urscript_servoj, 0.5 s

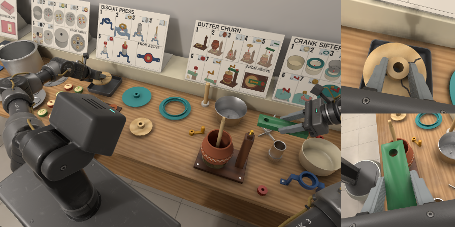R joints 119 30 -132 62 -42 78 -136, 622 -242 322, -19 70 -69, 97 26 0, 41. L joints 59 73 -69 69 -33 -8 -89, 620 704 84, 70 17 -69, 23 -97 0, 35. Torso joints 680. Camera 5 -251 931, 54 41 -74, 60 -80 -1
servoj([2.0848, 0.5254, -2.3035, 1.0781, -0.7271, 1.3551, -2.3682]) # right
rq_move(160) # right
servoj([1.0385, 1.2810, -1.1988, 1.2047, -0.5720, -0.1482, -1.5517]) # left
rq_move(175) # left
set_torso([0.680])

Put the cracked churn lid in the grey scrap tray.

servoj([2.0859, 0.5271, -2.3029, 1.0808, -0.7280, 1.3545, -2.3681]) # right
rq_move(183) # right
servoj([1.0037, 1.2331, -1.2814, 1.1683, -0.4572, -0.1429, -1.5320]) # left
rq_move(197) # left
